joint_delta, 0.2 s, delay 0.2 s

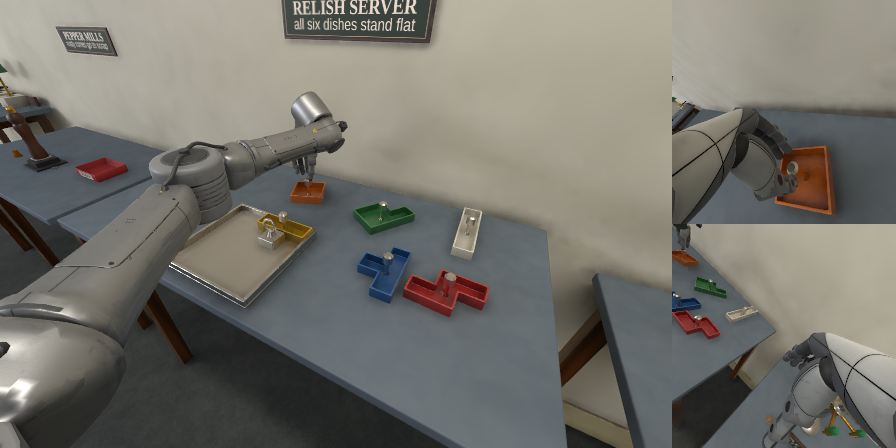R joints -1 94 50 116 -82 100 -151, 377 -417 298, 0 0 -100, 100 0 0, 104, tips 9 -10 133, 25 112 135, 7 113 135, -11 113 131. L joints 83 37 -72 49 55 -75 71, 889 312 83, -1 0 -100, -79 -62 1, 31, tips 15 -26 134, 25 -74 136, 7 -74 135, -11 -76 131. Torso joints 608. Base. Head 15 36. Camera 139 21 472, 78 21 -59, 26 -97 0

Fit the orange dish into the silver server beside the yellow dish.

L478494499501485517512488t501495500i500509500m500508500r500508500 B500500500
